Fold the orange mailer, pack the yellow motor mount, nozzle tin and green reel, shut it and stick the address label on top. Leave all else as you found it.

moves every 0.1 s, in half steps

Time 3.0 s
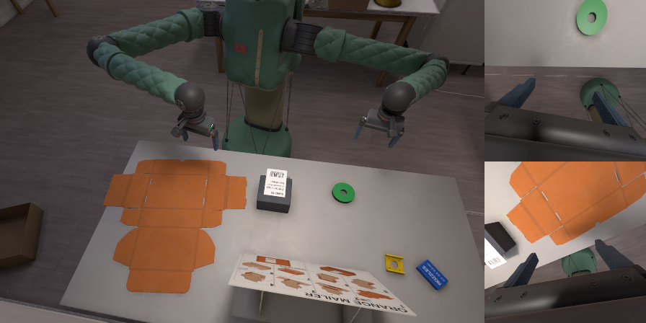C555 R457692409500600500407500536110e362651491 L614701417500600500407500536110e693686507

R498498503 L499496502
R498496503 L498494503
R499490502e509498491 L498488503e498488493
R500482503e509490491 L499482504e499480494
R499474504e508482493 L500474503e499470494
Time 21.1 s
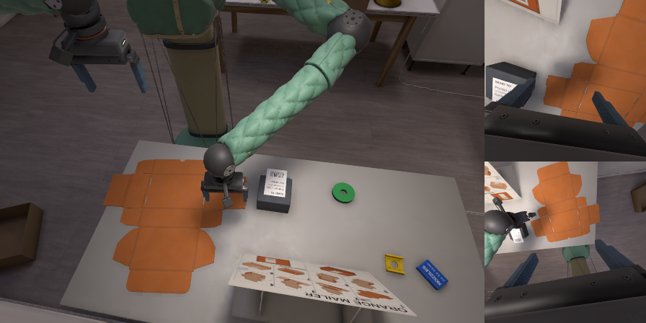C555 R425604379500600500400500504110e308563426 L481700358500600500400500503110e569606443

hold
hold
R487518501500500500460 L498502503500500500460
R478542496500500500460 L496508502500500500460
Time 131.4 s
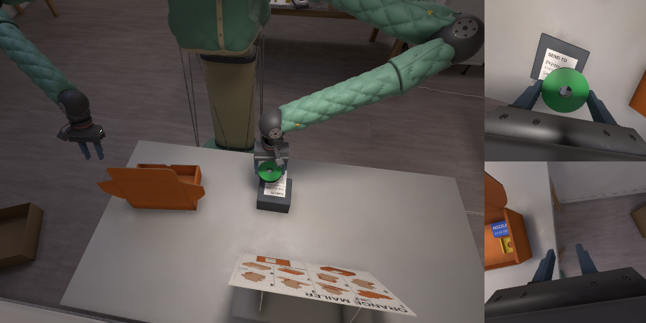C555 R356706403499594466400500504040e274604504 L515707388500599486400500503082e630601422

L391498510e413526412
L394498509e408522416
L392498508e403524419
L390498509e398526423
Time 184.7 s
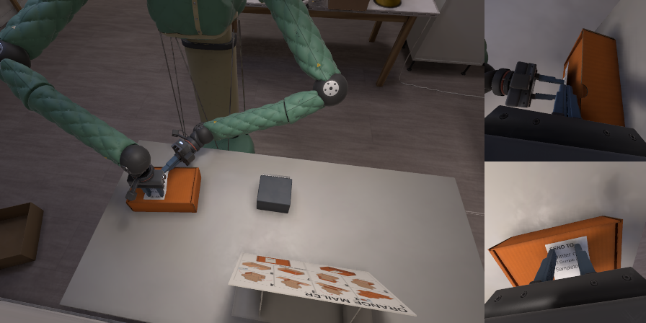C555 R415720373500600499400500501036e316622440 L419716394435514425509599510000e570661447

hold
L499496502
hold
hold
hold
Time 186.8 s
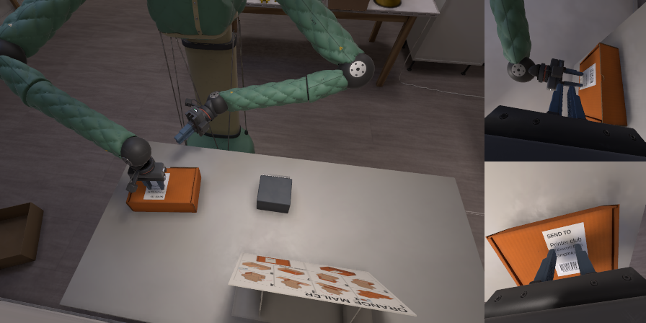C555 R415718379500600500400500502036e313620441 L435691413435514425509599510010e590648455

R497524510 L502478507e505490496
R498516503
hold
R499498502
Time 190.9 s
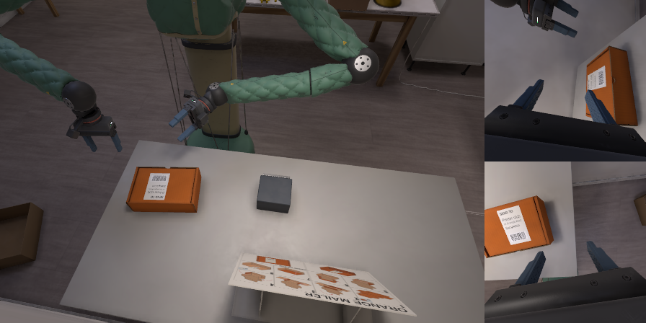C555 R374690401500599483400500501080e271602476 L435683413435514425509599510080e592644454

hold
R502498501
hold
hold
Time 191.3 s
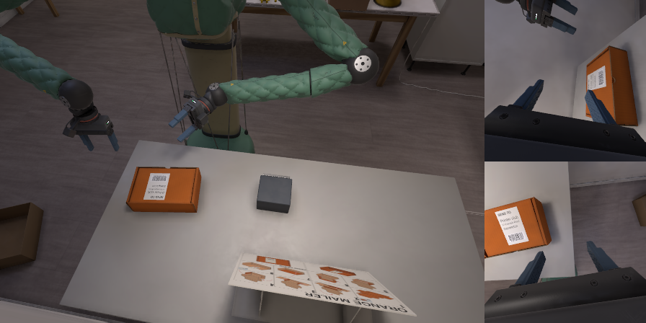C555 R373689401500599483400500501080e270602477 L435683413435514425509599511080e592644454

hold
hold
R503498502 L502498504
hold
hold
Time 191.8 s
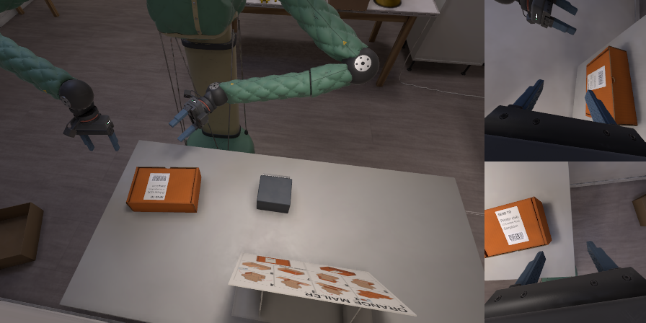C555 R373689401500599483400500501080e270602477 L435683413435514425509599510080e592644454

hold
R500496503
hold
hold
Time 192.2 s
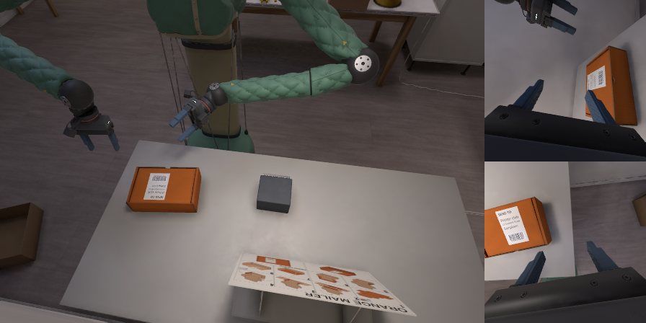C555 R373689401500599483400500501080e270602477 L435683413435514425509599511080e592644454

hold
hold
hold
hold
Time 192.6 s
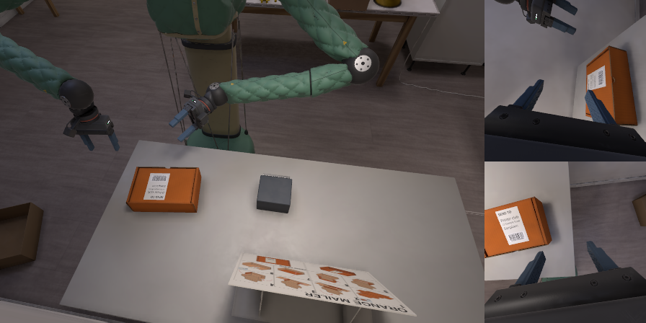C555 R373689402500599483400500501080e270602477 L435683413435514425509599510080e592644454

done
